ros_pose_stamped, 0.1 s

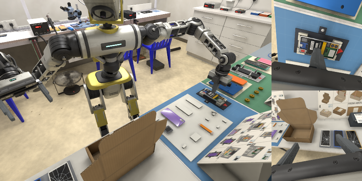R 288 -357 250, 78 36 -52, 45 -89 5, 110. L 327 529 53, 0 0 -100, 98 19 0, 0. Base. Camera 766 -195 609, -71 33 -62, 42 91 0
right_pose: {position: {x: 0.2875, y: -0.3575, z: 0.2504}, orientation: {x: -0.844, y: -0.213, z: -0.483, w: 0.091}}
right_gripper: {position: 0.1100}
left_pose: {position: {x: 0.3268, y: 0.5287, z: 0.0533}, orientation: {x: 0.635, y: 0.773, z: 0.000, w: 0.001}}
left_gripper: {position: 0.0000}
base: {forward: 0.0000, left: 0.0000, turn_left: 0.000}

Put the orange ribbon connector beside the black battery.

right_pose: {position: {x: 0.2875, y: -0.3575, z: 0.2502}, orientation: {x: -0.844, y: -0.213, z: -0.483, w: 0.091}}
left_pose: {position: {x: 0.3268, y: 0.5277, z: 0.0533}, orientation: {x: 0.635, y: 0.773, z: 0.000, w: 0.001}}
left_gripper: {position: 0.0220}
